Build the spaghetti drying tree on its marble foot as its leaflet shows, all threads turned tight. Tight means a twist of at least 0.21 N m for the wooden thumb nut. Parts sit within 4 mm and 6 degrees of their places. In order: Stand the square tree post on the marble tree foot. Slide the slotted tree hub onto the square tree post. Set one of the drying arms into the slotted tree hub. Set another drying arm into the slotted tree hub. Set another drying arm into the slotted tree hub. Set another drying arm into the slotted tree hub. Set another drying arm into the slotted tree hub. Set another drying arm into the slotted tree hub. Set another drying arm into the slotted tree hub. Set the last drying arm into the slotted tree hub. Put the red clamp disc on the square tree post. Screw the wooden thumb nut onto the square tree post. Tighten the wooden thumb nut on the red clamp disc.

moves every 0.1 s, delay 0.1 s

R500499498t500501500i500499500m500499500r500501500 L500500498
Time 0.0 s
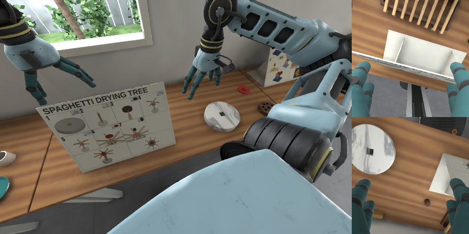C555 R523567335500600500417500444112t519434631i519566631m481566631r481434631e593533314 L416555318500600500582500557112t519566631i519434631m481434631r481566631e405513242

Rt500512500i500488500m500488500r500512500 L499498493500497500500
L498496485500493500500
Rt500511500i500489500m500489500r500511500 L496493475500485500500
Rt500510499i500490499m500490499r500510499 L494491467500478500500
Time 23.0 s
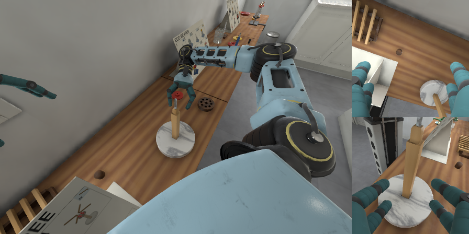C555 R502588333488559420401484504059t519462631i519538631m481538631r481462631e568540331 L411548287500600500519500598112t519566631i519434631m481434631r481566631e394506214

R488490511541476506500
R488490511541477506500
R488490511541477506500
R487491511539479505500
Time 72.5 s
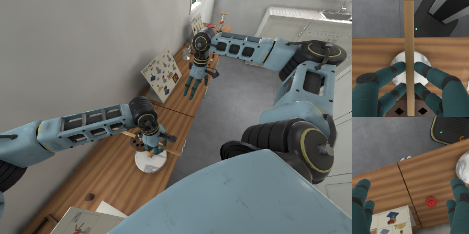C555 R525596365500600499435500424112t518434631i519567631m481566631r481434631e587538321 L481614296509599495459500409011t519512631i519486631m481487631r481513631e411550258

Lt500504500
Lt500503500i500498500m500498500r500502500
hold
Lm500499500
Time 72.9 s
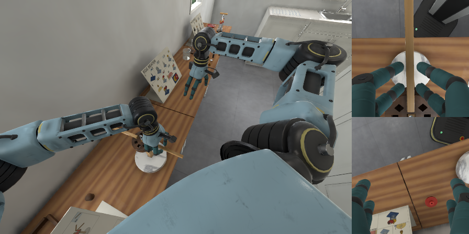C555 R525595365500600499435500424112t518434631i519567631m481566631r481434631e587538321 L481614296510599495459500409018t519517631i519483631m481483630r481517630e411550258

Lm500499500r500501500
L500494498
L500484498m500499501
L496472497501497500500
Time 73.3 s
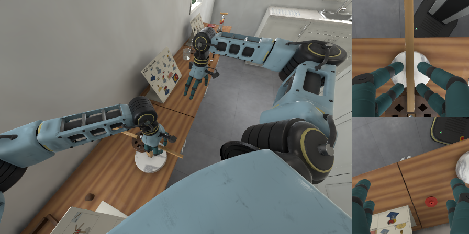C555 R525596365500600499435500424112t518434631i519567631m481566631r481434631e587538321 L481613296510599495459500409019t519518631i519482631m481482630r481517631e411549258

L488462496501492500500
L473463491500485501500
L453473487500478501500
L438489482500473501500
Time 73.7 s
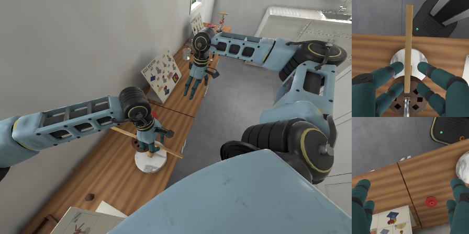C555 R524596365500600499435499424112t518434631i519567631m481566631r481434631e586538321 L476602294510599497469500405019t519518631i519482631m481482631r481518631e404543253

L430503480500469501500
L428513478499466501500
L429520478499464501500
L430524478499462502500
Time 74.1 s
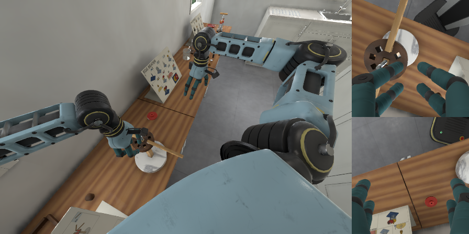C555 R525595365500600499435499424112t518434631i519567631m481566631r481434631e587538321 L453603288510600501506501400019t519518631i519482631m481482631r481518631e389544234

L431526477499460502500
L432527474498459502500
L434528471498458502500e485507443
L436528467499457502500e490506442
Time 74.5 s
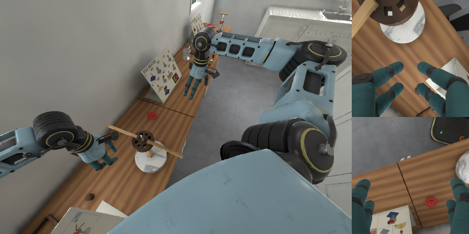C555 R525596366500600499435499424112t518434631i519567631m481566631r481434631e587538321 L429611281507600504551500414019t519518631i519482631m481482631r481518631e381548214

L438529463499456502500e494505441
L440529460499455501500e499507442
L442528458498455501500e503506446
L444528456498456501500e506503449
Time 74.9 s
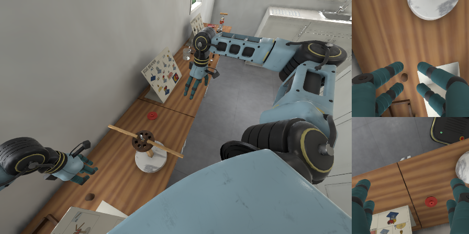C555 R525595366500600499435499424112t518434631i519567631m481566631r481434631e587538321 L408621269504600505587499451019t519518631i519482631m481482631r481518631e380550193

L445528454498456501500
L446528453498457501500
L448528451498457501500
L449528450498458501500
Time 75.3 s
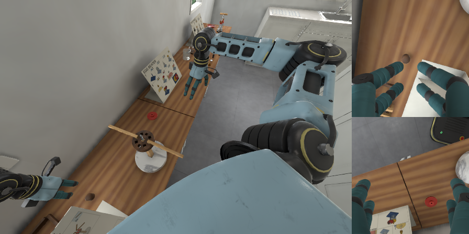C555 R525596366500600499435499424112t518434631i519567631m481566631r481434631e587538321 L389631254501600504600499501019t519518631i519482631m481482631r481518631e383550178

L450528449498459501500
L451527448498460500500
L452527447498462500500
L453526447499464500500
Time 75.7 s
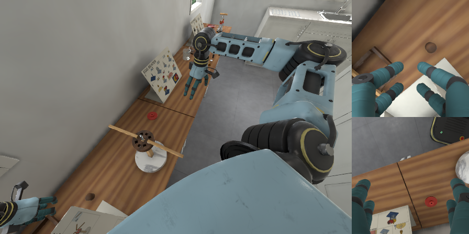C555 R525596366500600499435500424112t518434631i519567631m481566631r481434631e587538321 L372641236500600502587499549019t519518631i519482631m481482631r481518631e387550168

L454526446499466500500
L457525448499470500500
L461523452499474500500
L466520458499479501500
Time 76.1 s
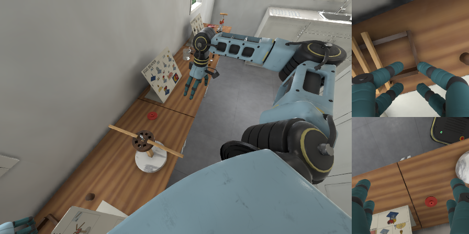C555 R525596366500600499435500424112t518434631i519567631m481566631r481434631e587538322 L356650218501600501562499579019t519518631i519482631m481482631r481518631e389550166

L472517463499482501500
L480512472500488501500
L489506484500493501500
hold
